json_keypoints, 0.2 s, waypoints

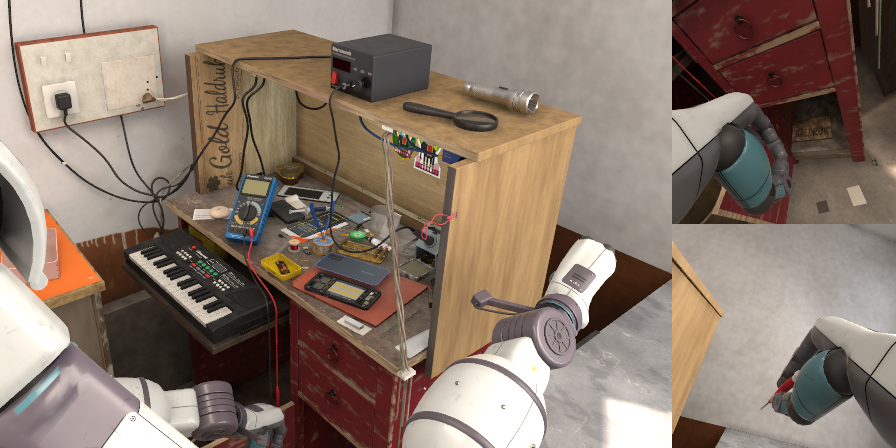R 937 -306 1019, 81 25 -52, 56 -13 82, 0, tips 22 43 153, 24 70 155, 9 56 79. L 565 77 525, 5 -8 -100, -90 -43 -1, 0, tips 24 -50 132, 28 -66 135, 9 -55 84. Base. Camera 19 -733 1592, 58 66 -47, 76 -65 3
{"right": {"points": [839.1, -335.8, 1082.2, 931.3, -305.0, 1011.1, 942.5, -307.5, 1027.5], "thumb": [21.9, 43.0, 152.9], "index": [24.3, 70.0, 155.0], "middle": [8.8, 55.7, 78.7]}, "left": {"points": [559.4, 86.7, 644.2, 556.0, 72.3, 524.6, 574.0, 80.9, 524.8], "thumb": [24.2, -49.7, 132.3], "index": [27.8, -65.9, 134.5], "middle": [8.8, -54.9, 83.5]}, "base": [0.0, 0.0, 0.000]}

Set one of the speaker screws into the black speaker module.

{"right": {"points": [742.7, -330.0, 1072.4, 832.8, -292.0, 1002.1, 844.1, -293.9, 1018.5], "thumb": [21.9, 52.0, 150.9], "index": [26.3, 61.1, 152.1]}, "left": {"points": [560.6, 82.9, 720.7, 555.9, 68.9, 601.2, 574.4, 76.4, 601.3], "thumb": [24.4, -51.4, 131.4], "index": [27.8, -64.3, 133.6], "middle": [8.8, -54.8, 84.1]}, "base": [-0.1, -0.9, 0.000]}
